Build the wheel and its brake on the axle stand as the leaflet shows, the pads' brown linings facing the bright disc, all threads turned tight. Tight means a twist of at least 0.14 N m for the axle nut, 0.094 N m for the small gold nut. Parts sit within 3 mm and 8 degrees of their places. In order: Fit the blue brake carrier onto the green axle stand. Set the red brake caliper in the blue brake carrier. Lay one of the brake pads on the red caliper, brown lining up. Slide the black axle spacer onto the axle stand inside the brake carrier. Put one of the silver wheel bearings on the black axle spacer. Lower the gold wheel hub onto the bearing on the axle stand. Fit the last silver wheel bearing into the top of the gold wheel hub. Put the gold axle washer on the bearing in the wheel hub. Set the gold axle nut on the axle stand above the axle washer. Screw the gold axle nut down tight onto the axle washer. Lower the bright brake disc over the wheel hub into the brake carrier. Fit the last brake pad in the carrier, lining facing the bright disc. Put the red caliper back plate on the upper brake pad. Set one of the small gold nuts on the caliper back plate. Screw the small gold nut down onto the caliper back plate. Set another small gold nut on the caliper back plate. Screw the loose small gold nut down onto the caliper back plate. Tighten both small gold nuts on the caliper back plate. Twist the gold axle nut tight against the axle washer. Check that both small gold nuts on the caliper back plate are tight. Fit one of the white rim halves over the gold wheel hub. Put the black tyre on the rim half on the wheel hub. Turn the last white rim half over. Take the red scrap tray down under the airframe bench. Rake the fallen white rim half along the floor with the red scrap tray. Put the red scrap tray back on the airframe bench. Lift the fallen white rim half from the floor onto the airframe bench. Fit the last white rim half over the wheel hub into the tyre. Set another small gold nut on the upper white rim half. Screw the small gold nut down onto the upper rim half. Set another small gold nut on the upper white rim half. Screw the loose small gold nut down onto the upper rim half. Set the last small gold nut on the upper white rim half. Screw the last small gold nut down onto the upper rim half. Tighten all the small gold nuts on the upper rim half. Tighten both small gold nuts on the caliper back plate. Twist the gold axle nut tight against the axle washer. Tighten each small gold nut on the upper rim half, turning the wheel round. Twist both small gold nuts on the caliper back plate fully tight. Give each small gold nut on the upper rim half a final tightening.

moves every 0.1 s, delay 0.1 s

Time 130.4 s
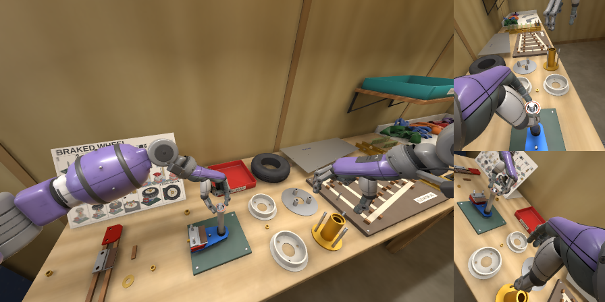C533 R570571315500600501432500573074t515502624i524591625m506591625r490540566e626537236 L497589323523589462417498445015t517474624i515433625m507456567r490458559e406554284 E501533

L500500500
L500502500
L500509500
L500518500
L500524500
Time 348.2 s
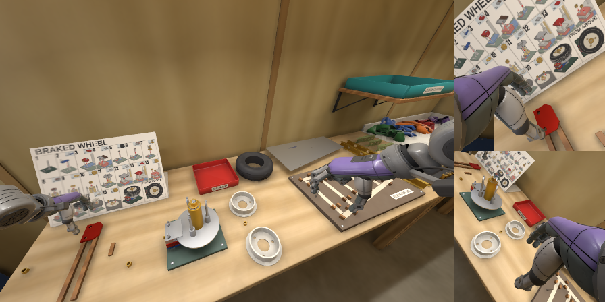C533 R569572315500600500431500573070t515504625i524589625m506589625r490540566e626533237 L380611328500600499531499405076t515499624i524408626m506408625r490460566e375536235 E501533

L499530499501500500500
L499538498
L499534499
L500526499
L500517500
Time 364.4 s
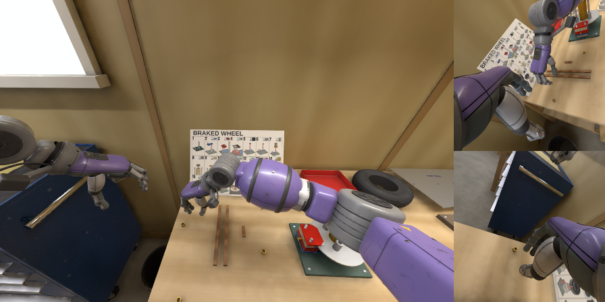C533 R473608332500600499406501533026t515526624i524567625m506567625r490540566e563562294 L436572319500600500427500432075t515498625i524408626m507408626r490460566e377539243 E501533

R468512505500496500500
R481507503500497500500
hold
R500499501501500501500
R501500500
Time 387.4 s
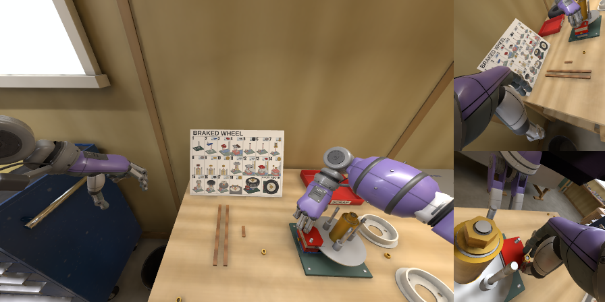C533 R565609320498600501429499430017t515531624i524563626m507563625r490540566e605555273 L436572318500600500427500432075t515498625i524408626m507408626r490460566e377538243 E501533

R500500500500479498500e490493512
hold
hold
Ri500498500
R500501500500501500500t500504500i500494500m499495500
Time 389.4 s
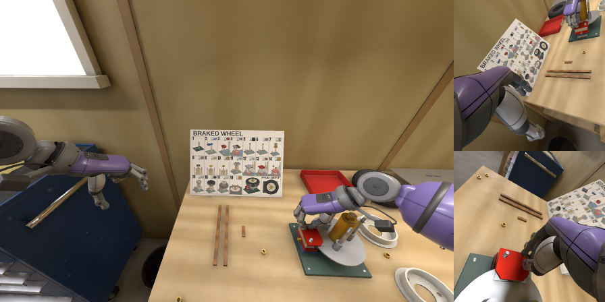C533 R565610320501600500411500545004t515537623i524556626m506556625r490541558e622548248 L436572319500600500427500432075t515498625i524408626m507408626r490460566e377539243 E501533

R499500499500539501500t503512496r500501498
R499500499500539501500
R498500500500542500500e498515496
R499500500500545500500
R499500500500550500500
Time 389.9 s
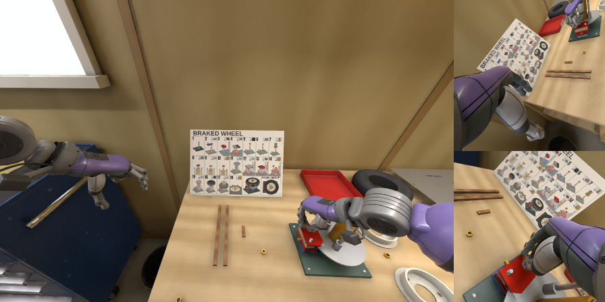C533 R565610320500600500464500593003t515537623i525555625m506555624r490542556e623547242 L436572319500600500427500432075t515498625i524408626m507408626r490460566e377539243 E501533

R499499501501546500500
R499499501501527500500
hold
hold
R500499501499499500500t503511497r500501500
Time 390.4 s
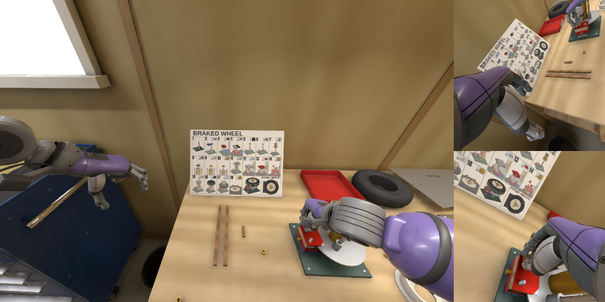C533 R565610320499600501522499598003t514537624i525555625m506555625r490542556e619557247 L436572319500600500427500432075t515498625i524408626m507408626r490460566e377539243 E501533

R500500501499497500500t501505499i499497499m500498499
R500500501500493500500t500499500i500501500m500501500r500499500
R500500500500488500500r500499500
R500500500500472500500t500499499i500502500m500503500
R500501499499456499500t500499500i500503500m500503500
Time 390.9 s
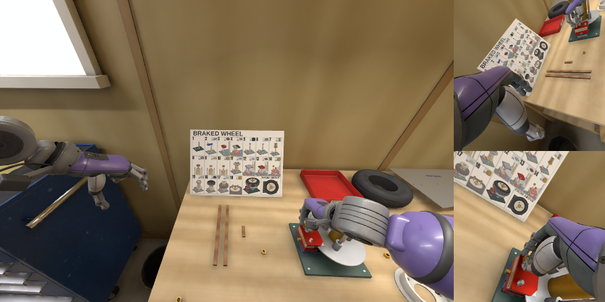C533 R565610320499600500512500599007t514535624i525556625m506556625r490542556e620556246 L436572319500600500427500432075t515498625i524408626m507408626r490460566e377539243 E501533

R500500499500453500500t500497500i500504500m500504500
R501500500500457501500m500503500
R501500501500459500500t500499500
R502500501501460500500t501500500i500503500m500502500r500499504
R501500501501459500500t501500500i499503500r500499506
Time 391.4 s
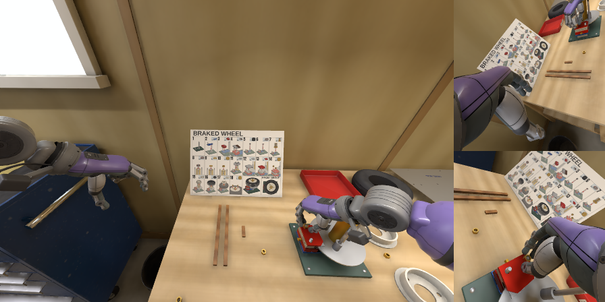C533 R565610320500600500440500580014t514532624i525560625m506561625r490542556e623548242 L436572319500600500427500432075t515498625i524408626m507408626r490460566e377539243 E501533

R500500500500457500500t501499500r500500507
R499500500500450500500m501501501r500499506
R499500500500446500500e481514537
R499499501500443500500r500499502
R499499501500441500500r500500501
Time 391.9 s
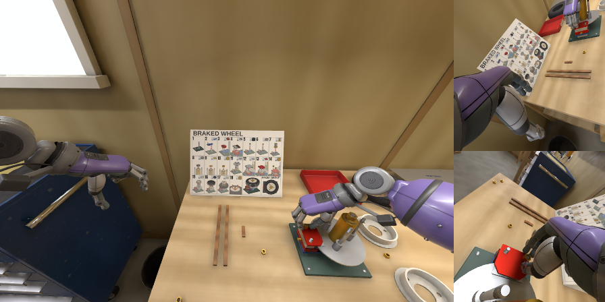C533 R565610320500600501401500510017t515531624i524563625m506563625r490540565e618553254 L436572319500600500427500432075t515498625i524408626m507408626r490460566e377539243 E501533

R499500500500442499500e469503545
R499501500500442499500
R500500501500443498500e469495538
R499500500500450499500e475490530
R500499501500472499500
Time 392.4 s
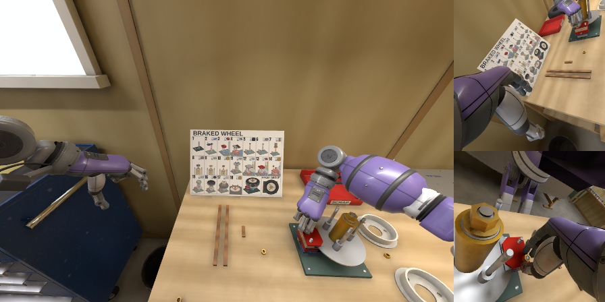C533 R565610320498600501441499420017t515531624i524563625m507563626r490540566e602555275 L436572319500600500427500432075t515498625i524408626m507408626r490460566e377539243 E501533

R501500500
hold
hold
R500501500500502499500t500503501i500495500m500495500
R500500500500503499500
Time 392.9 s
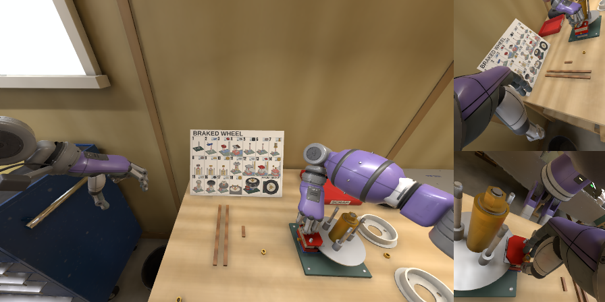C533 R565610321499600500462500408017t515531624i524563625m507563626r490540566e599553280 L436572319500600500427500432075t515498625i524408626m507408626r490460566e377539243 E501533

R500500500500504500500t500504500i500495500m500494500
R500500500500505500500t500506500i500498500m500494500
R501500500500508500500i500499500m500494500
R501500500500514500500t500503499i499497499m500498499
R501501500500530500500t501508497i499494498m499496497r500500499
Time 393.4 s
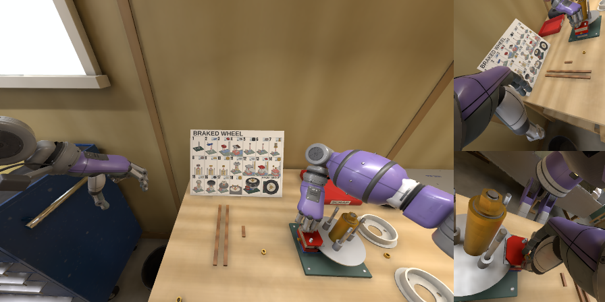C533 R565610321499600500454500411008t515535625i524559626m507557627r490540566e600553278 L436572319500600500427500432075t515498625i524408626m507408626r490460566e377539243 E501533

R501501500500546500500t502513494i499492497m499493495r500500497e526499473
R501500499500554500500t502514495i499492497
R501500499500556501500r500500497
R501499499500557501500r500500497
R501499499500555501500t503513496e527486457
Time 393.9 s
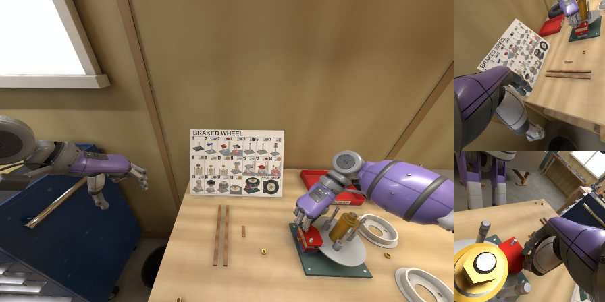C533 R565610320500600500405500469005t514537624i524557625m506556625r490540562e612553264 L436572319500600500427500432075t515498625i524408626m507408626r490460566e377539243 E501533

R501500499500553501500r500500497
R500500499500552500500
R500500498500548500500r500501497
R499500498501542501500
R499500498501539501500
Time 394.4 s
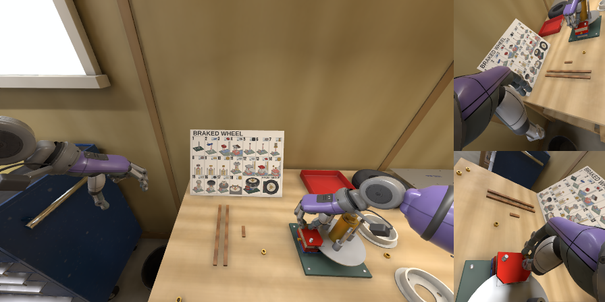C533 R565610320501600499419501559004t514537624i525558625m506555625r490541558e622546246 L436572319500600500427500432075t515498625i524408626m507408626r490460566e377539243 E501533

R498500499500540501500t503512496i497491497m500495498r500501499e502505491
R498500499500541500500e498517495
R498499500500545500500
R498499500501550500500r499501499
R498499501501546500500
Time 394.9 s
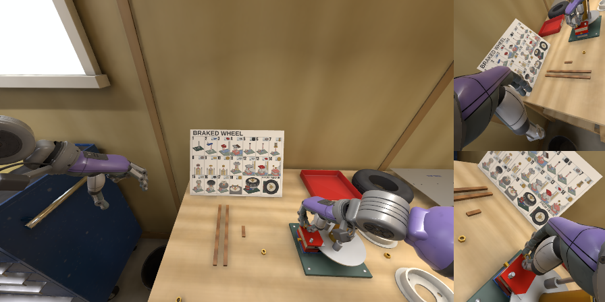C533 R565610319500600499479501598005t515537624i524558625m506555625r490542556e623550242 L436572318500600500427500432075t515498625i524408626m507408626r490460566e377538243 E501533

R498499501501527500500
R499499501501510500500
hold
hold
R498499501500498499500t502509497i499495498m500498499
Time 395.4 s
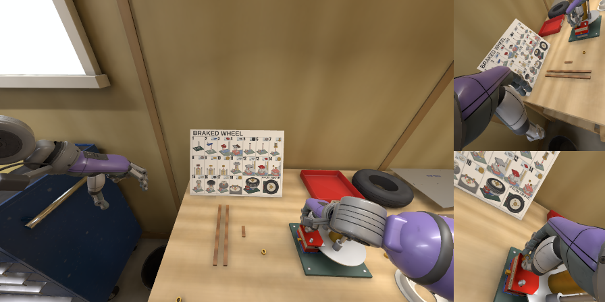C533 R565610320499600501522500598005t514536624i523557625m506555625r489543556e619557247 L436572319500600500427500432075t515498625i524408626m507408626r490460566e377539243 E501533

R498499501500497500500t500501500i500499500m500499500
R499500501500493500500t500499500i500501500m500501500
R499500500500488500500t500499500i500502500m500502500
R500501500500472500500t501499500i500503500m500502500
R500501499499457500500t501498500i500503500m500503500
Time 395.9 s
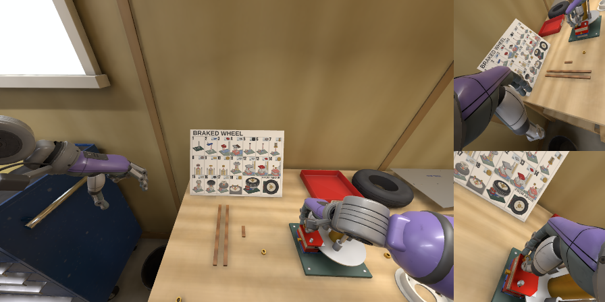C533 R565610320499600500512500599009t514533625i523558625m506556625r489543556e620556246 L436572319500600500427500432075t515498625i524408626m507408626r490460566e377539243 E501533

R501500499500452500500t501497500i500503500m500503500
R501499500501456500500m500503500
R501499501501458500500m500502499
R501499502500459500500r500500501
R500500501500459500500m500501500r500499505
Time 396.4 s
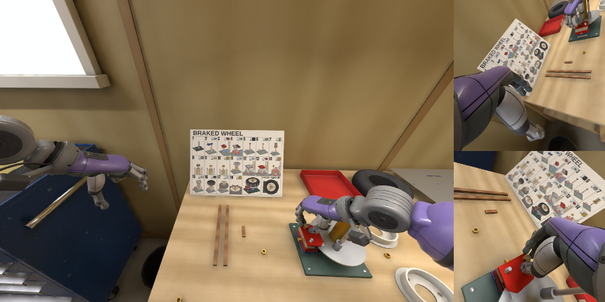C533 R565610320500600500440500580016t515530625i523562625m506561625r489543556e623548242 L436572319500600500427500432075t515498625i524408626m507408626r490460566e377539243 E501533

R500500500500456500500m500501501e492508520
R500500500500450500500m500501501r500499505
R499500501500446501500r501499505
R499500501500444501500r501499504
R499500500500442500500r500499503e471510545
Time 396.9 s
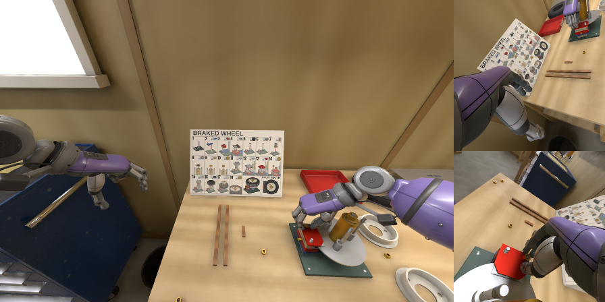C533 R565610320500600500401500510017t515530625i523562625m506562625r490541562e618553254 L436572318500600500427500432075t515498625i524408626m507408626r490460566e377538243 E501533

R499500500500442499500r500499502e469501545
R499499500500443499500
R499500500501443498500e469495537
R500501500500451498500e476490530
R501500501500472498500
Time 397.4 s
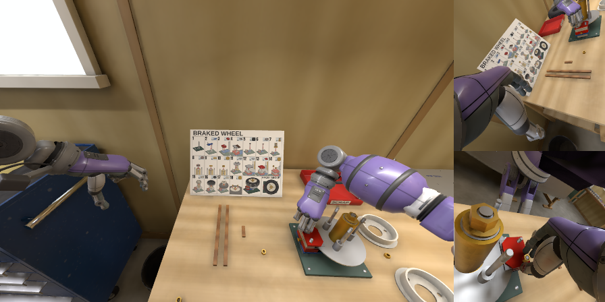C533 R565610320498600501440500420017t515530625i523562625m506563625r490540566e603555275 L436572319500600500427500432075t515498625i524408626m507408626r490460566e377539243 E501533

R501500500
hold
R500500500500500500500
hold
hold
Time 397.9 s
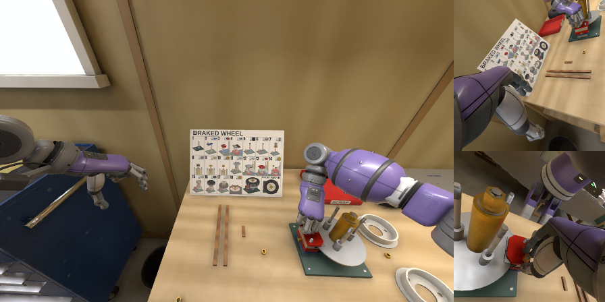C533 R565609320499600501462500408017t515530625i523562625m506563625r490540566e599552279 L436571318500600500427500432075t515498625i524408626m507408626r490460566e377538243 E501533

R500500500500502500500t500505500i500495500m500496500
R501500499500503500500t500506500m500495500
R501500499500504500500t500506500i500495500m500495500
R500500500500505500500t500505500i500500499
R500501501500508500500t500503499i500498499m500498499
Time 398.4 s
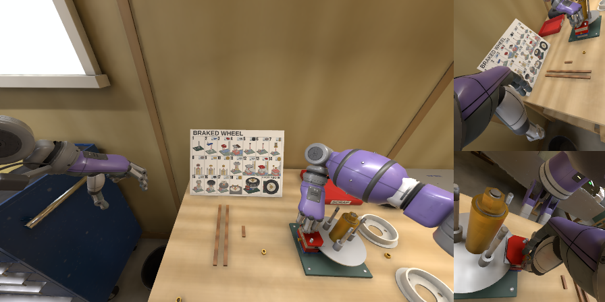C533 R565609320499600500458500409009t515535625i524559626m506559626r490540566e600552279 L436571318500600500427500432075t515498625i524408626m507408626r490460566e377538243 E501533

R500501500500514500500t501508497i499495499m500496498r500500498
R501501500500530500500t501513495i499492498m499493496r500500497
R501500500500545500500t502514495i499492497m499492496r500500497e525499473
R501500499500553500500t501511496m500494497r500500497
R500500499500556501500t503512496i498493497r500500497
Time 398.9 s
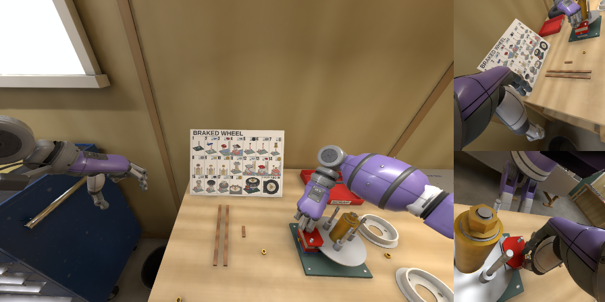C533 R565610320500600500425500434004t514538624i524557625m506556624r490540563e606553272 L436571318500600500427500432075t515498625i524408626m507408626r490460566e377538243 E501533

R500500499500556501500i498492498r500500497
R500500499500555501500t503513496r500500497e526486458
R500500499500554501500r500501497
R500500499500551500500
R499500500500547500500
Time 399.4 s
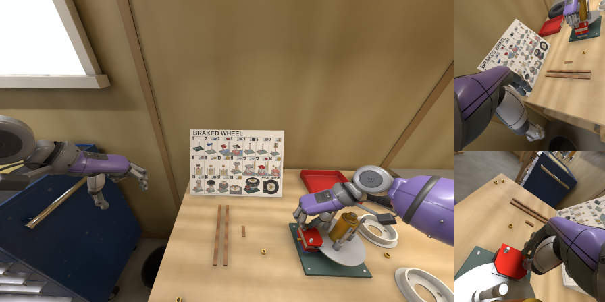C533 R565610320500600500404500527004t514538624i525557626m507556624r490540558e620548251 L436572319500600500427500432075t515498625i524408626m507408626r490460566e377539243 E501533

R499500500500543501500i497492497r500501499
R499500500500539501500
R499500500500539501500e501506492
R498500500500542501500t504513496m499496499r500501499e498517495
R498500500500545501500
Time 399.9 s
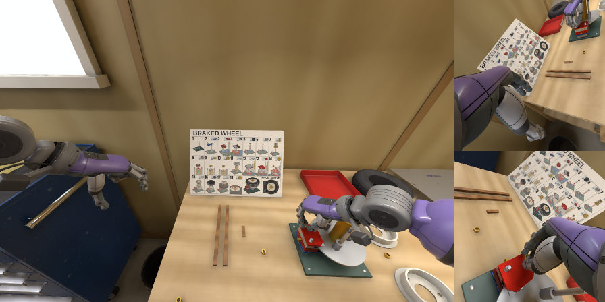C533 R565610320500600500450500586004t514537624i524557626m506556624r490542557e624545242 L436572319500600500427500432075t515498625i524408626m507408626r490460566e377539243 E501533

R499500501500550500500
R499500502500546500500
R500499502500529500500
R500500501500510500500
hold
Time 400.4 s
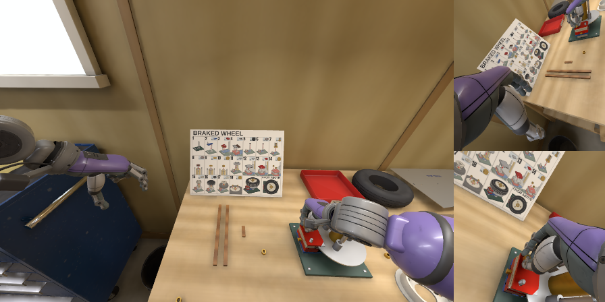C533 R565610319499600501520500598004t514537624i524556625m505556625r490543556e619557247 L436572318500600500427500432075t515498625i524408626m507408626r490460566e377538243 E501533

hold
R500500501499498500500t503509497i499496498m500498499
R500500501500497500500t500501500i500499500m500499500
R500500501500494500500t500499500i500501500m500501500
R500500501500488499500t500499500i500502500m500502500
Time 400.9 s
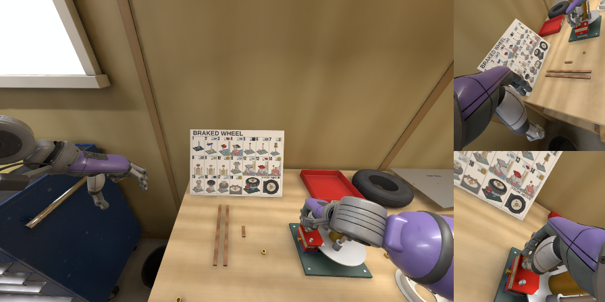C533 R564610320499600501520499598005t514536625i524556625m505556625r490543556e619557247 L436572318500600500427500432075t515498625i524408626m507408626r490460566e377538243 E501533

R500501501499472499500t500499500i500502500m500503500
R501501500499456500500t500498500i500503500m500503500
R502501499500453500500t501496499i500505500m500505500r500499503
R502500500501457500500t501496499i500504500m501505500r500498506
R501500501500459500500t501498500m501503500r500498506
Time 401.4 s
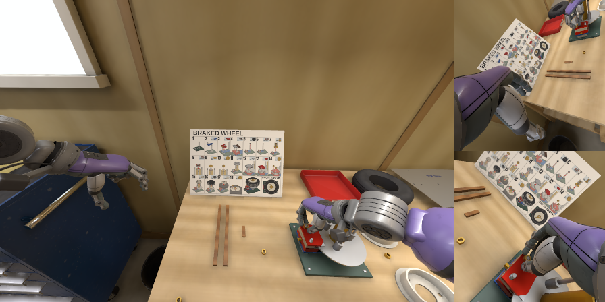C533 R565610320500600500465500594013t514533625i524561625m505560625r490542557e623549242 L436572318500600500427500432075t515498625i524408626m507408626r490460566e377538243 E501533

R501500501500459500500m501500500r500499506
R501500501500459501500
R501500501500456501500r500500503
R499499501500450500500e486512529
R498499500501445500500
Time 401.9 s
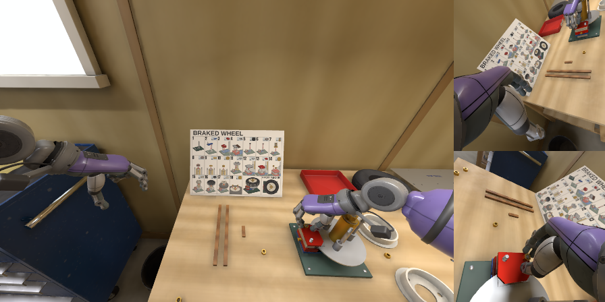C533 R565610320500600500411500546017t515530625i524563626m506563625r490540565e621550247 L436572318500600500427500432075t515498625i524408626m507408626r490460566e377538243 E501533

R499500500500443500500
R499501500500442500500
R499500501500443499500e470502545
R500500501500443498500
R500500501500443498500e469494537
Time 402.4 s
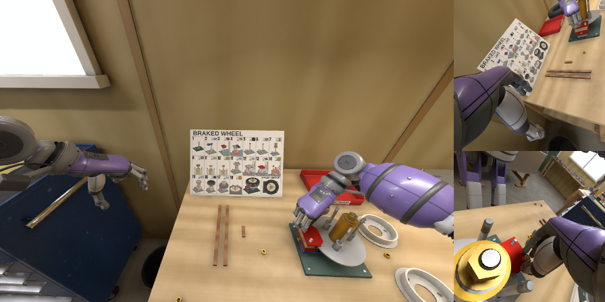C533 R565610320498600501414499450017t515530625i524563626m506563625r490540566e609556268 L436572319500600500427500432075t515498625i524408626m507408626r490460566e377539243 E501533

R500499500500451499500e475490529
R500499500500472499500
hold
R501501499
hold
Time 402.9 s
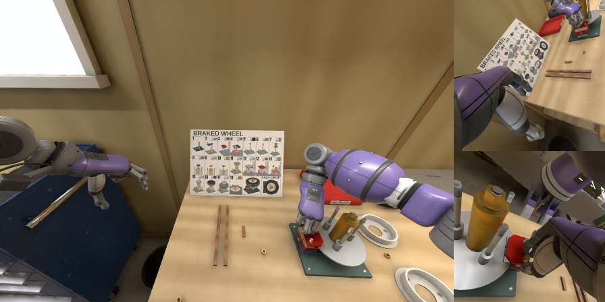C533 R565610321498600500462500408017t515530625i524563626m506563625r490540566e599553279 L436572319500600500427500432075t515498625i524408626m507408626r490460566e377539243 E501533

Rt500505500i500495500m500496501
R500500500500502499500t500506500
R500500500500503499500t500506500i500494500m500495500
R500500500500504500500t500506500i500499500m500494500
R501501500500506500500t500501499m500496499
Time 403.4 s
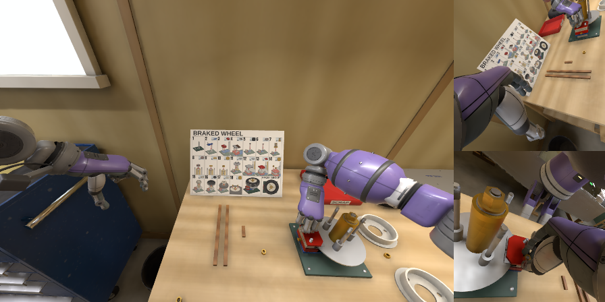C533 R565610321500600500460500408009t515535625i524559626m506559626r490540566e599553279 L436572319500600500427500432075t515498625i524408626m507408626r490460566e377539243 E501533

R501501500500510500500t501506498i499495498
R501501500500519500500t501510496i498492498m499496497r500500497
R501500500500535500500t502515495i498491497m499494496e520499481
R501500500500548500500r500500497
R501500499500555501500r500500497
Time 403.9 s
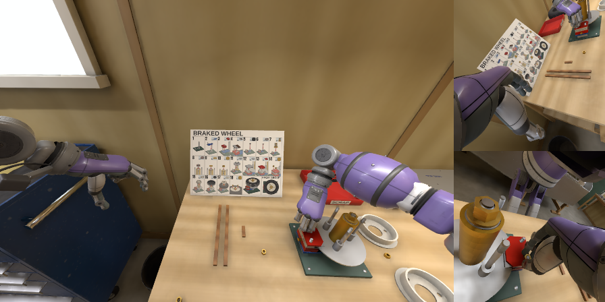C533 R565610320500600500434500425005t514537624i524558626m506556625r490540563e604553275 L436572319500600500427500432075t515498625i524408626m507408626r490460566e377539243 E501533

R500500499500556501500m500495498
R500500500500556501500r500500497e529489457
R500500500501556501500
R500500499501553501500r500501497
R500500500500550501500
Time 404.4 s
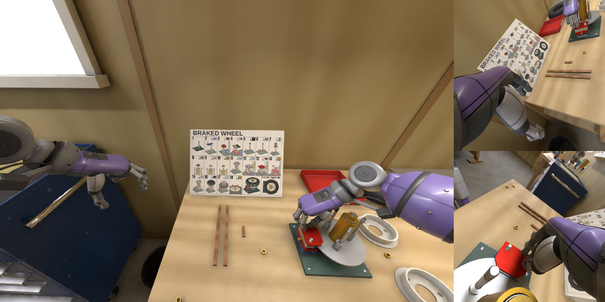C533 R565610320500600500401500514004t515538624i524558626m506556625r490540559e619549254 L436571318500600500427500432075t515498625i524408626m507408626r490460566e377538243 E501533

R500500500500545501500
R499500500500541501500i498491497r500501498
R499500500500540501500
R499500500500539500500e500508493
R499500500500540500500e496519497
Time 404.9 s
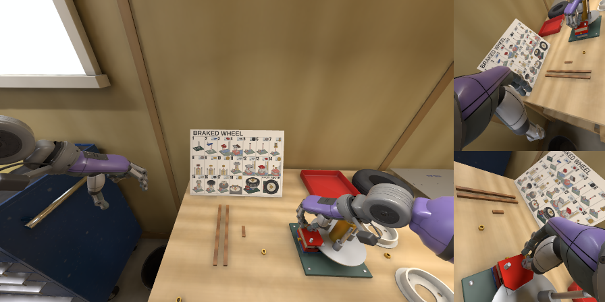C533 R565610319500600500442500581004t515538624i524557625m506556625r490542556e624544243 L436572318500600500427500432075t515498625i524408626m507408626r490460566e377539243 E501533

R499500501500545500500
R499500501500552500500
R500499502501543500500
R500499502501523500500
R500499501500507500500
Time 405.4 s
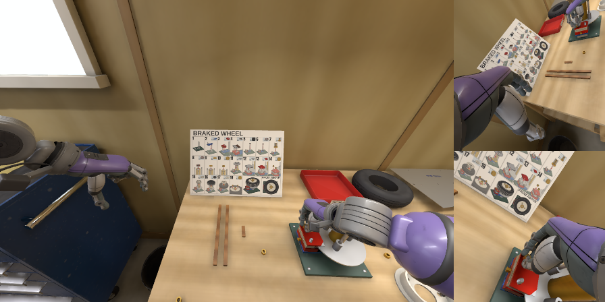C533 R565610319499600500515500599004t515538624i524557625m506556625r490542556e620556246 L436572319500600500427500432075t515498625i524408626m507408626r490460566e377539243 E501533

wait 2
Rt501509497i498495498m500497499r500501500
Rt500507498i499496499m500498499
R500499501500499500500t500502499i500499499m500499499
R500500501500497500500t501500500i501500500m500501500r500499500
R500500501500493500500t500499500i500501500
